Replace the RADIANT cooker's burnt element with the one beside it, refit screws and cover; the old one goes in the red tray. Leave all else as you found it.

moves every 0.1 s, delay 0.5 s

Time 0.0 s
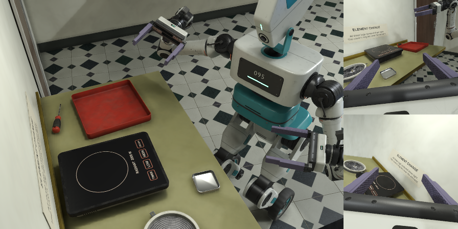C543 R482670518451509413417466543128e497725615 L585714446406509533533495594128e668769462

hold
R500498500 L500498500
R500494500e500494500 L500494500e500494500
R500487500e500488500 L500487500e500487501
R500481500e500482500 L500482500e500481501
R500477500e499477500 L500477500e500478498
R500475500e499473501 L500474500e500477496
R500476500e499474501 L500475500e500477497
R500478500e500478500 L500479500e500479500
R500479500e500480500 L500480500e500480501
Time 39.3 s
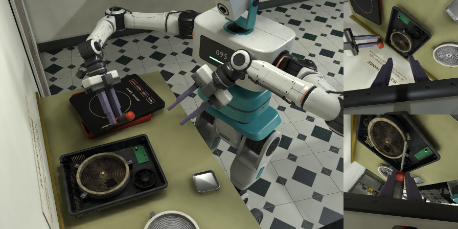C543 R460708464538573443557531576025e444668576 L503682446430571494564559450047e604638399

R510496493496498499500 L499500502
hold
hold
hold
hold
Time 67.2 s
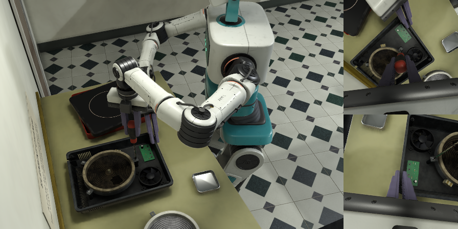C543 R486748479516587453406499466008e487687585 L469713456500600500600500500027e518648399

L501503500500444500500
L500503500500444500500
L501503500500444500500e501498500
L501503500501443500500
L501503500500443500500
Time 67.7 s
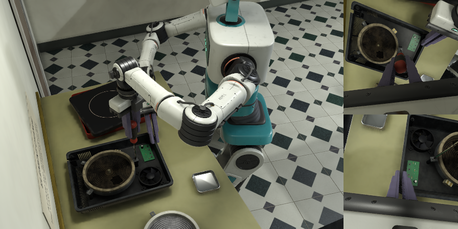C543 R486748479516587453406499466008e487687585 L469712456500600500550500587027e518647399

L500503500500444500500e501497500
L501503501500444500500
L501503501500444500500
L500503501500444500500e500496501
L500503500500444500500
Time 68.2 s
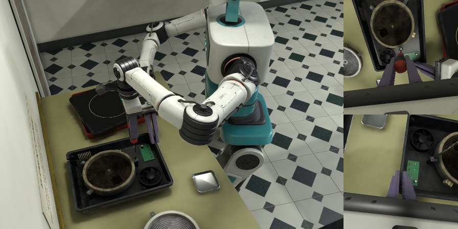C543 R486748479516587453406499466008e487687585 L469712456500600500450500586027e518646399

L500503500500448500500
L500503500500467500500
L500503500500487500500
hold
hold
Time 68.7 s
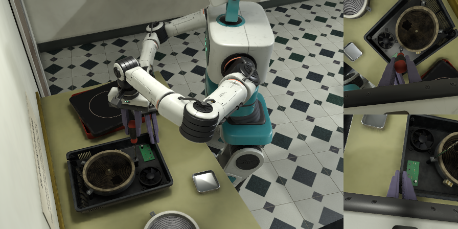C543 R486748479516587453406499466008e487687585 L469712456500600500400500500027e519644400

L501499500500506500500
L501495500500515500500e502496500
L500495500500531500500e502498499
L500497500500546501500e500501500
L500499499500553500500
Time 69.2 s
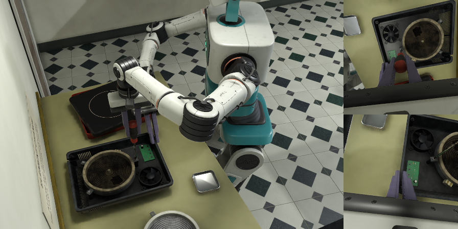C543 R486748479516587453406499466008e487687585 L469712456500600500404500471027e519644400

L500499500500555500500
L500500500500555500500
L500500500500555500500e500503499
L499499500500555500500
L499499500500555500500
